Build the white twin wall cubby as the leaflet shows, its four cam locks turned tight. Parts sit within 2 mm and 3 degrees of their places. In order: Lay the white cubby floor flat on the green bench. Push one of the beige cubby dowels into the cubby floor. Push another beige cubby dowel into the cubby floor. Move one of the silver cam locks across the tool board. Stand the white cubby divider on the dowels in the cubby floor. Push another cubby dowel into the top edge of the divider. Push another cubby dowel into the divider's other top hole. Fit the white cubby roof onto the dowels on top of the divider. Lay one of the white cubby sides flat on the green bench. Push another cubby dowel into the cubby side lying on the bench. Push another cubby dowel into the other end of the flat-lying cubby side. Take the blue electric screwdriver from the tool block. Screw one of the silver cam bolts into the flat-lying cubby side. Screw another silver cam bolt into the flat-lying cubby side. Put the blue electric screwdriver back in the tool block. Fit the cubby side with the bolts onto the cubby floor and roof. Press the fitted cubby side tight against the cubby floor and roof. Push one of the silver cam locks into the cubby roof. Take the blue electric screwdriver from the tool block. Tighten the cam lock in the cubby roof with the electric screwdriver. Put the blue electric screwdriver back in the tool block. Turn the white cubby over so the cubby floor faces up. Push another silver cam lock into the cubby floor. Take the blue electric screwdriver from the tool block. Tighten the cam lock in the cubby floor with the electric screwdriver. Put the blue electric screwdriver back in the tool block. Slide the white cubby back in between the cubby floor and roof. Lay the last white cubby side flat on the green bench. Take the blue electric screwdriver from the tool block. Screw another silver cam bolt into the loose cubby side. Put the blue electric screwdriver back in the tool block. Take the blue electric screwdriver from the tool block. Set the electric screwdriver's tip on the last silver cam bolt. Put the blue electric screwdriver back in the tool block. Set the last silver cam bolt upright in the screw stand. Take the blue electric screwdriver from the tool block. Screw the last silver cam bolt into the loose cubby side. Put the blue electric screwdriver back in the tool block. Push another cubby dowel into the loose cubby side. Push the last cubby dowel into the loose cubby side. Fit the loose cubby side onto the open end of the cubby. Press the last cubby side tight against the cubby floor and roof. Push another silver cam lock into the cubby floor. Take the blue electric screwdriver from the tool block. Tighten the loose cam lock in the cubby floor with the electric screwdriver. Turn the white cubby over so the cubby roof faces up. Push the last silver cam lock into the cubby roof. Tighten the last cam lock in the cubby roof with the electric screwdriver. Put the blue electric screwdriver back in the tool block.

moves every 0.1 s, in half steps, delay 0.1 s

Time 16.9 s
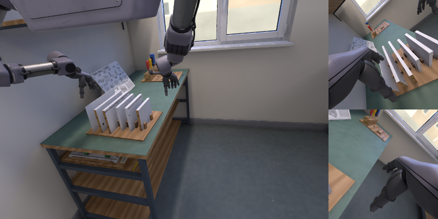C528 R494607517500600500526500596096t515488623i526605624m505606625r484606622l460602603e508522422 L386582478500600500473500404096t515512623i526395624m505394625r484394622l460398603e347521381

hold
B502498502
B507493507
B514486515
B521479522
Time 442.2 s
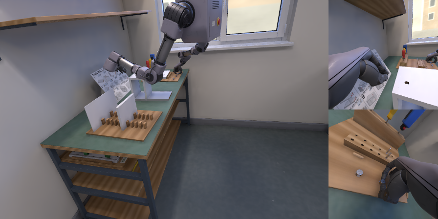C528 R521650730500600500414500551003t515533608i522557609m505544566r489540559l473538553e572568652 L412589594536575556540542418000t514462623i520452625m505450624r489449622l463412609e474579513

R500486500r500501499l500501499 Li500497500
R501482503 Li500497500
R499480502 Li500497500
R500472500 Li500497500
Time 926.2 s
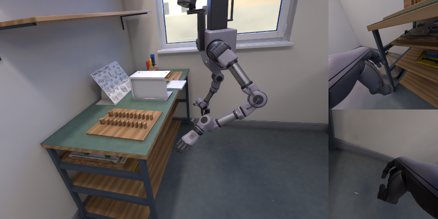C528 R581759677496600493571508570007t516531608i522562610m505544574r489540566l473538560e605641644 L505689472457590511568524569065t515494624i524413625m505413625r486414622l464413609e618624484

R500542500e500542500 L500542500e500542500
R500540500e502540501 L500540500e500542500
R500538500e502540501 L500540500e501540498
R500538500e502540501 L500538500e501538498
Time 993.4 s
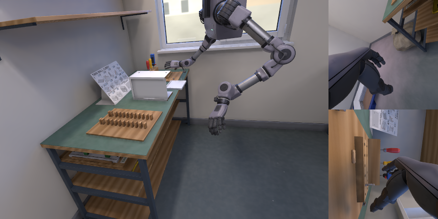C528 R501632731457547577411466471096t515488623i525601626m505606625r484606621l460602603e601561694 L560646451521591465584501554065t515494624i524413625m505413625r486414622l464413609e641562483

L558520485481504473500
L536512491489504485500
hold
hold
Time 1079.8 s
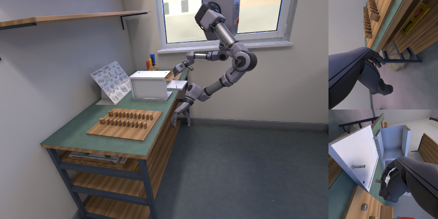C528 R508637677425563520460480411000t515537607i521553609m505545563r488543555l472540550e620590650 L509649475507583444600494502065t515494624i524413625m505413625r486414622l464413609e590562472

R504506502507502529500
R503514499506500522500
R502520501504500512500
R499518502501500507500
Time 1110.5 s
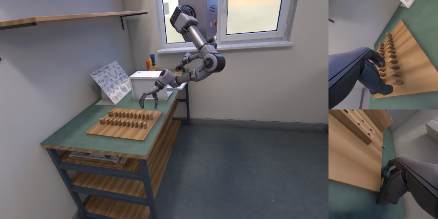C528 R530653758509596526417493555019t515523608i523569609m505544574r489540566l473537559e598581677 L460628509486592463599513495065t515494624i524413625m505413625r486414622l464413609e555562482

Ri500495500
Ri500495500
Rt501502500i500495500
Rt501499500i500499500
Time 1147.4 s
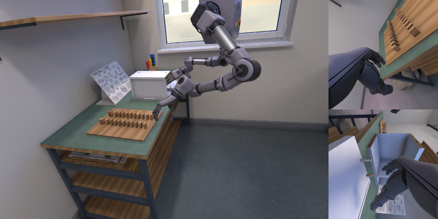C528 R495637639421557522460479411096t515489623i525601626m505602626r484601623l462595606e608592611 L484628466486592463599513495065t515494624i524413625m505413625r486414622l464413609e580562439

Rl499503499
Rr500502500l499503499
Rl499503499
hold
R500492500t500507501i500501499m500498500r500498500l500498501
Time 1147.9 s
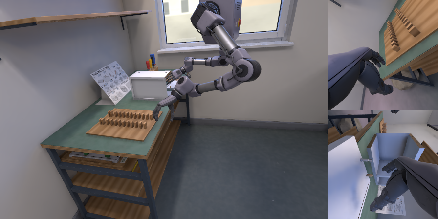C528 R495637639421557522460479411096t515488623i525601626m505606625r484606622l460601604e608592611 L484628466486592463599513495065t515494624i524413625m505413625r486414622l464413609e580562439

R500454500t500510501i500498499m500494500r500495500l501495503
R502416501t500513501i500495499m500491500r501492500l502493504
R508408501503500497500t499512500i499492499m500489500r501490500l502493503
R514424502509500495500t499511500i499491499m500489500r501489500l502493503
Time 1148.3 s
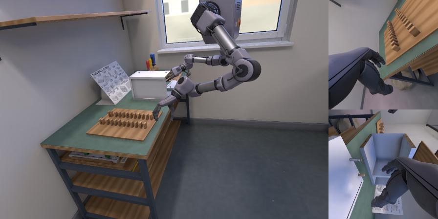C528 R495625639421557522460480410083t515500624i525596625m505599625r484600622l462596607e612591612 L484628466486592463599513495065t515494624i524413625m505413625r486414622l464413609e580562439

R526452504516500493500t500511500i499490500m500489500r501489500l502492502
R536478508522500489500t500511500i499490500m500489500r501489500l502491502
R546498510525502487500t500512500i499489500m500489500r501489500l502491501
R550512510528502484500t500511500i499489500m500489500r501489500l502491500
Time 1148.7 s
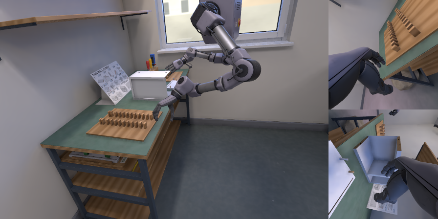C528 R502616641425559530459494409057t515513624i524584625m505585625r486586622l464585609e618590611 L484628466486592463599513495065t515494624i524413625m505413625r486414622l464413609e580562439

R554520510533502483500t500503500i499489500m500489500r501489500l502490500
R556526512534500481500t500502500i500495500m500495500r500495500l502492500
R557528513534500481500t500501500i500496500m500495500r500495500l501496500
R557530513534502481500t500502500r500497500l500498500
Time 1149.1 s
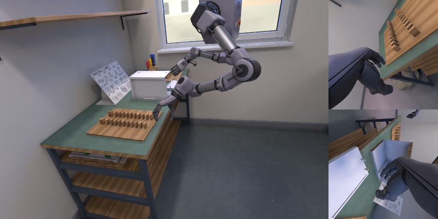C528 R514621644433559544460521411039t515519624i523573625m505574625r487575622l466574610e624589605 L484628466486592463599513495065t515494624i524413625m505413625r486414622l464413609e580562439

R558530511534502481500m500499500l500499500
R558530511534502481500t501515497i499492499m500496499
R557530513534502481500t500501500i500499500m500499500
R556530512534502481500t501509498i500495499m500497499
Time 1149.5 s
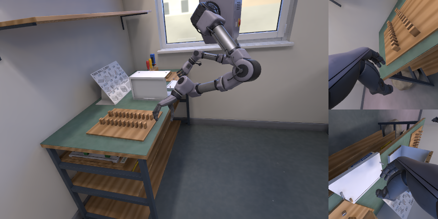C528 R527627647441555559464547420028t515527623i522568625m505571625r487572622l467573610e629588594 L484628466486592463599513495065t515494624i524413625m505413625r486414622l464413609e580562439

R558530511535500482500t500494502i500504501m500501501
R558530511535500482500
R557532513534502481500
R557532513534502481500
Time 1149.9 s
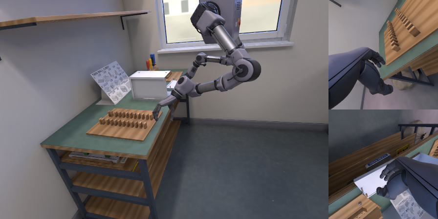C528 R540633651447545572471570435032t515524625i523571626m505571625r487572622l467573610e633586583 L484628466486592463599513495065t515494624i524413625m505413625r486414622l464413609e580562439

R557532513534502481500
R559532514534502481500
R559532514534502481500
R559532514533502483500
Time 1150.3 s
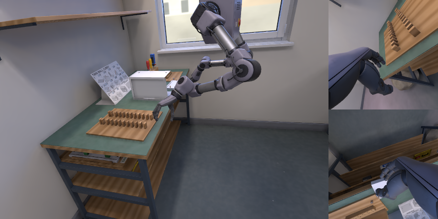C528 R552639654453533582482588455033t515523625i523571626m505571626r487572622l467573610e637582576 L484628466486592463599513495065t515494624i524413625m505413625r486414622l464413609e580562439

R557532513535502484500
R557532513535502482500
R557532513534502481500
R559532516534500481500
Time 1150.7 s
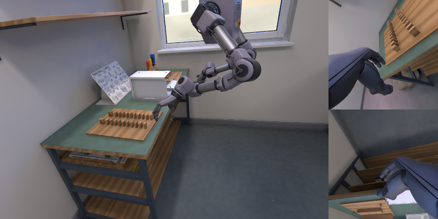C528 R565645657458516589494598479033t515523625i523571626m505571626r487572622l467573610e642579576 L484628466486592463599513495065t515494624i524413625m505413625r486414622l464413609e580562439

R559532516534500481500
R555528514530500484500
R533516509519500491500
R512506503508500497500
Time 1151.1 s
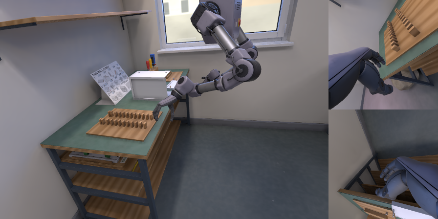C528 R577651661459501591506600502033t515523625i523571626m505571626r487572622l467573610e646578583 L484628466486592463599513495065t515494624i524413625m505413625r486414622l464413609e580562439

hold
hold
hold
B498498506
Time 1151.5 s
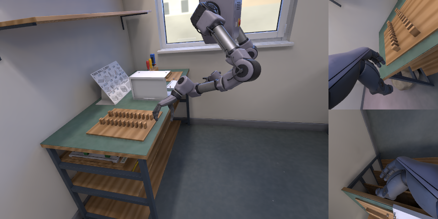C528 R577651661459500591506600503033t515523625i523571626m505571626r487572622l467573610e646579583 L484628466486592463599513495065t515494624i524413625m505413625r486414622l464413609e580562439

B494495516
B490492528
B486489539
B482486550
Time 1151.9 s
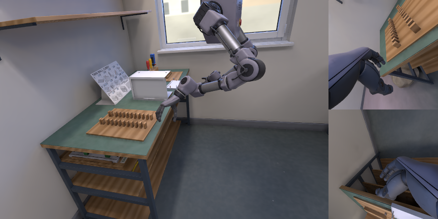C528 R574651661454500589506600503033t515523625i523571626m505571626r487572622l467573610e647579589 L492628461488592462599513501065t515494624i524413625m505413625r486414622l464413609e592562440

B478484559
B475482566
R502500501 B474480571
B473478575
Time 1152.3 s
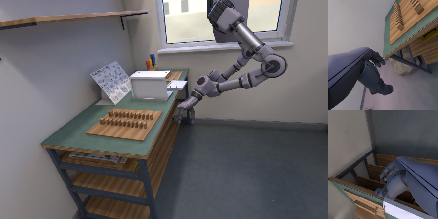C528 R564651660439500579505600504033t515523625i523571626m505571626r487572622l467573610e649579603 L520628448495592461597513519065t515494624i524413625m505413625r486414622l464413609e624562446

B472477578
B471477580
B472478578
B473478574
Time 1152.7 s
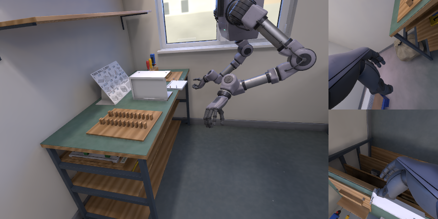C528 R552651657422500562504600506033t515523625i523571626m505571626r487572622l467573610e648579621 L559628441505592461590513541065t515494624i524413625m505413625r486414622l464413609e660562463

B475480569
B477482563
B480484557
B483487548
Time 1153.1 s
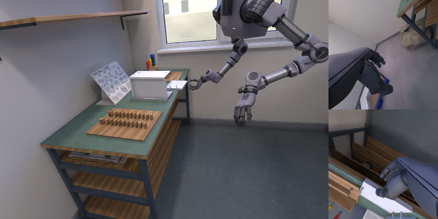C528 R542651652411500545503600506033t515523625i523571626m505571626r487572622l467573610e644579636 L593628442512592462580513558065t515494624i524413625m505413625r486414622l464413609e686562483

B487490536
B490493526
B495496514
hold
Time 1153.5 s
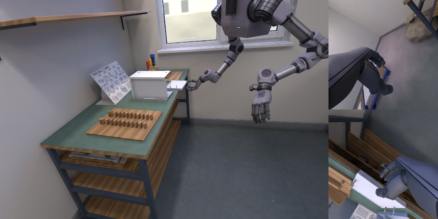C528 R538651649407500536502600507033t515523625i523571626m505571626r487572622l467573610e641579642 L609628445516592464574513566065t515494624i524413625m505413625r486414622l464413609e696562493

hold
hold
hold
hold
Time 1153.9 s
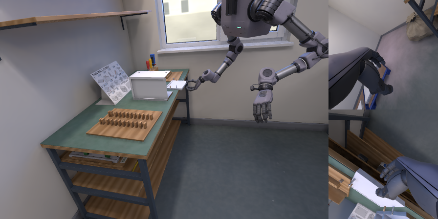C528 R538651648407500536502600507033t515523625i523571626m505571626r487572622l467573610e641579642 L609628445516592464574513566065t515494624i524413625m505413625r486414622l464413609e696562493

hold
R497500497
R493500495
R493500495
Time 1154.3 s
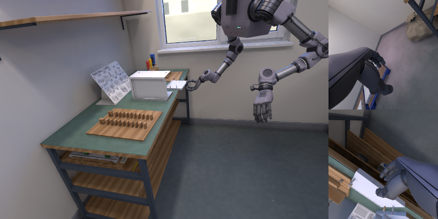C528 R537651648407500535502600507033t515523625i523571626m505571626r487572622l467573610e641579641 L609628445516592464574513566065t515494624i524413625m505413625r486414622l464413609e696562493

hold
hold
hold
hold
R487500505
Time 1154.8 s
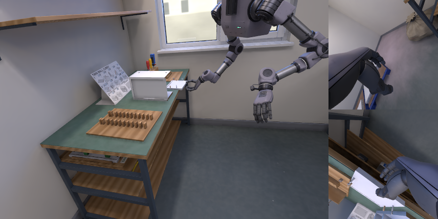C528 R537651648407500536502600507033t515523625i523571626m505571626r487572622l467573610e640579641 L609628445516592464574513566065t515494624i524413625m505413625r486414622l464413609e696562493

R474500511
R466498514
R467498512
R469500511
